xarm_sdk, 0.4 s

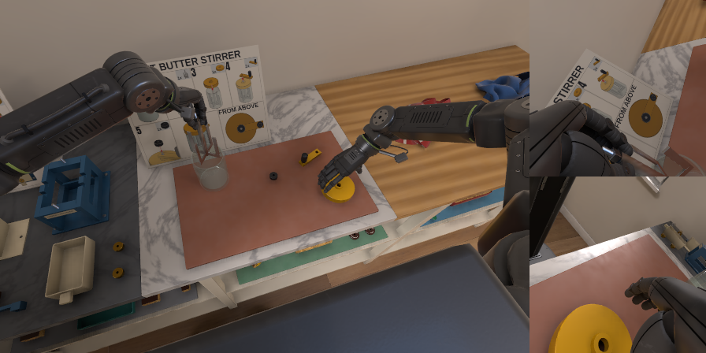R 423 -348 57, 0 1 -100, -21 98 1, 81, tips 13 -24 95, 18 102 96, 3 103 97, -11 103 94, -24 99 77. L 573 7 251, 0 0 -100, -81 59 0, 3, tips 13 -32 104, 21 -49 105, 5 -46 105, -9 -36 47, -18 -36 43. Base. Head -17 57. Camera 122 -22 679, 52 -16 -84, -29 -96 0
right.set_servo_cartesian([423.3, -348.5, 56.6, 179.7, 0.1, -168.1])
right.set_gripper_position(850)
right.move_thumb(13.0, -23.9, 95.4)
right.move_index(17.6, 101.8, 96.2)
right.move_middle(3.2, 102.7, 97.1)
right.move_ring(-10.6, 103.0, 93.9)
right.move_little(-23.7, 98.5, 77.4)
left.set_servo_cartesian([573.4, 6.9, 251.0, 180.0, -0.1, -126.1])
left.set_gripper_position(33)
left.move_thumb(13.1, -31.7, 104.3)
left.move_index(20.6, -48.8, 105.4)
left.move_middle(5.3, -46.1, 105.1)
left.move_ring(-8.9, -35.9, 46.8)
left.move_little(-18.2, -35.5, 42.8)
base.move(0.0, 0.0, 0.0)
head.move(-17.0, 57.1)

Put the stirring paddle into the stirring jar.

right.set_servo_cartesian([423.1, -348.3, 56.6, 179.7, 0.1, -168.1])
right.move_thumb(13.0, -24.1, 95.3)
right.move_index(17.6, 102.2, 95.6)
right.move_middle(3.2, 103.3, 97.6)
right.move_little(-23.6, 99.7, 76.8)
left.set_servo_cartesian([572.6, 6.4, 228.9, 180.0, -0.1, -126.1])
left.set_gripper_position(0)
left.move_thumb(13.2, -42.9, 100.5)
left.move_index(18.7, -41.0, 102.5)
left.move_middle(5.1, -42.0, 103.1)
left.move_ring(-9.1, -36.1, 46.4)
left.move_little(-17.6, -35.1, 43.3)
base.move(-0.1, -0.1, 0.0)
